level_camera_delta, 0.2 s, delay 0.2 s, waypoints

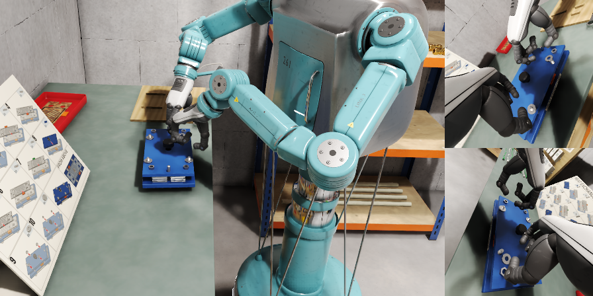R -91 551 1092, 0 100 0, -40 0 -92, 18, tips 17 24 106, 17 71 108, 6 44 74. L -58 542 963, 0 100 0, 91 0 -40, 13, tips 17 -27 107, 17 -67 108, 6 -44 74. Base. Camera 635, 2 49 87, 100 -5 0

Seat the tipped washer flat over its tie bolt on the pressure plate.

R504504506500535500499t500500500i500499500m500499500 L500500500500500500499t500499499i500500500m500500500 B500500500
